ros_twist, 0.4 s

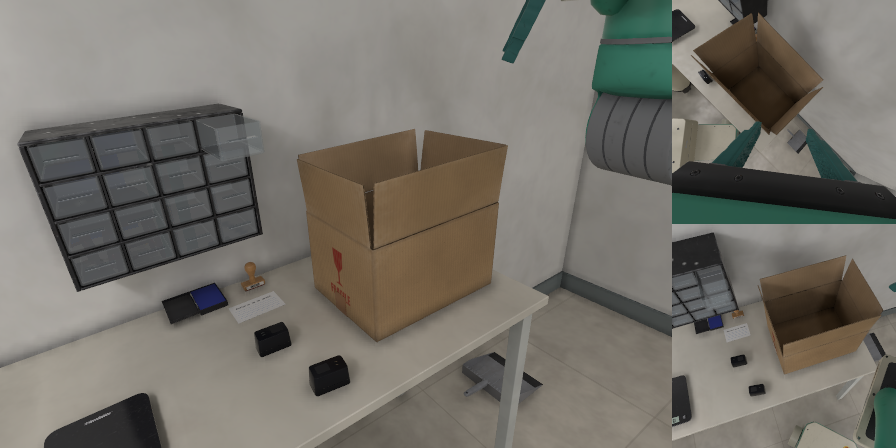R 452 115 561, 17 35 -92, 98 -14 13, 83. Camera -505 265 603, 88 23 -41, 22 -97 -7

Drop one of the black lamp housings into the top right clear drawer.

twist: {linear: {x: -0.166, y: 0.144, z: -0.060}, angular: {x: -0.23, y: 0.07, z: 0.30}}
gripper: {position: 0.084}
